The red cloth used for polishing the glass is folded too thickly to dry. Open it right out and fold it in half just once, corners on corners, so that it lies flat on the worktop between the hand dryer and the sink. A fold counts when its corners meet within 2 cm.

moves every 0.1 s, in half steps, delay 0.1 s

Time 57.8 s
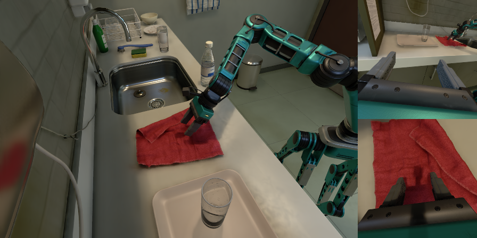C544 R497637382444582488478500598057e566568448 L673603284401511499499505600094e774635326

R492524479
R497526492500496500500
R502524499
R504522499
R516514499500498500500
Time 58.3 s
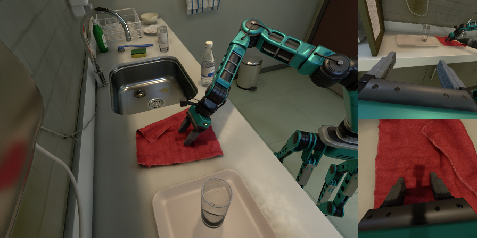C544 R496644376446582481468500595057e562571444 L673603284401511499499505600094e774635326

R531504495502496499500
R545504495500494497497
R554504494500490497496
R559502493501490494500
R556500493501490494495
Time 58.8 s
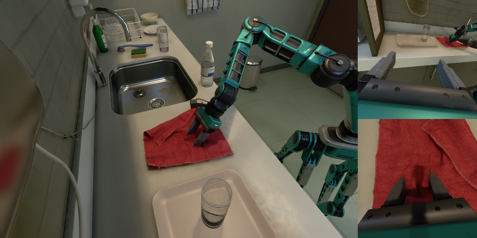C544 R504645375447582479463500593053e565569446 L673603284401511499499505600094e774635326

R537472494
R513440498502496499494
R478446496500488500496
R447474491497474502496e497506500
R428494487497466502500e485518493
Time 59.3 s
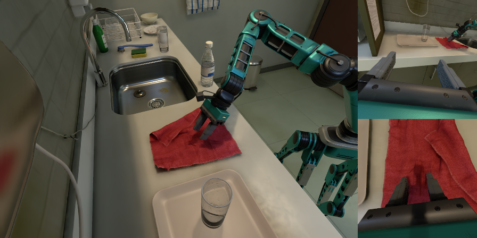C544 R509636374451583474453500588043e569565449 L673603284401511499499505600094e774635326

R425498487498464504488e478524486
R428496487498464504500e474534484
R426496488498464504494
R432498489498466504500
R442498490498472504500
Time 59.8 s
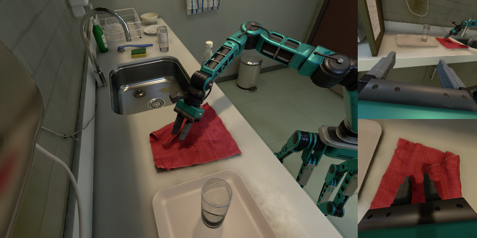C544 R488635370461581457427501568028e562573445 L673603284401511499499505600094e774635326

R464498494498482504500
R486500498500492503500
R498498501
hold
hold
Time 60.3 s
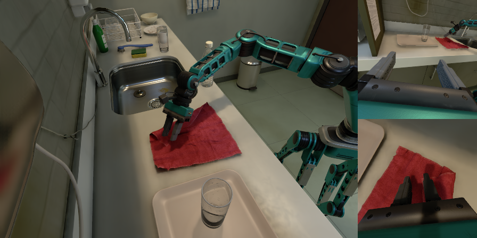C544 R482634369465580451420501559028e558579441 L673603284401511499499505600094e774635326

R497514507499510498500
R494530516498522497500
R494536519498522497500
R496530512497514500500
R499526506
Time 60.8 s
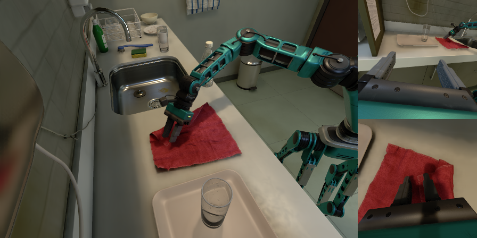C544 R481640372460580455428503569028e559578441 L673603284401511499499505600094e774635326

R500524503500502500500
R500518500
R500506500
hold
R500500500500500500497
hold
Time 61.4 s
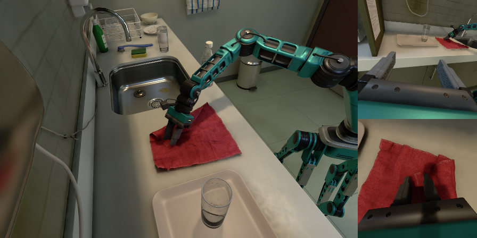C544 R481644372459580455429503571028e558578440 L673603284401511499499505600094e774635326

hold
R500502500500500500497
R500502500500500500497
hold
R502500499500500500497
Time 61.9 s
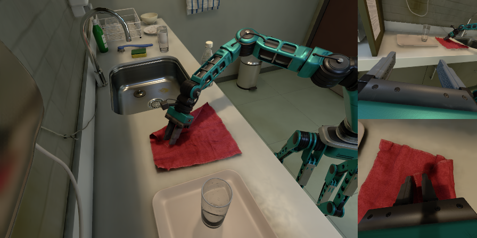C544 R481645372459579455429503571022e558578440 L673603284401511499499505600094e774635326

hold
R500500500500500500497
hold
R500500500500500500497
hold
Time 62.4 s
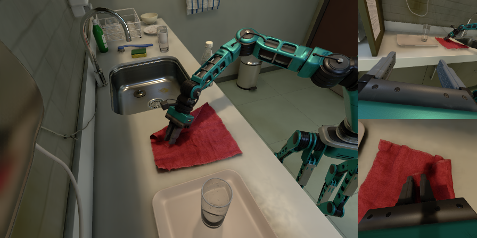C544 R481644372459579455429503571014e558578440 L673603284401511499499505600094e774635326

R500500500500500500497
hold
R498500501500500500497
hold
R500502500500500500497
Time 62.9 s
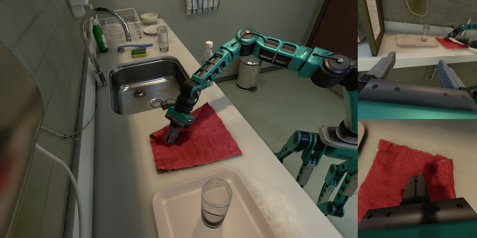C544 R481644372459579455429503571006e558578440 L673603284401511499499505600094e774635326

hold
hold
hold
R498494501
R494478509
R490464514
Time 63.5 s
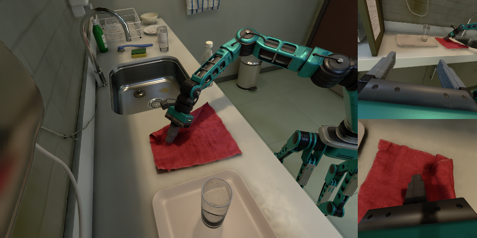C544 R481644372459579455429503571000e558578440 L673603284401511499499505600094e774635326

R490462517
R492470513
R495484506
R498496501
hold
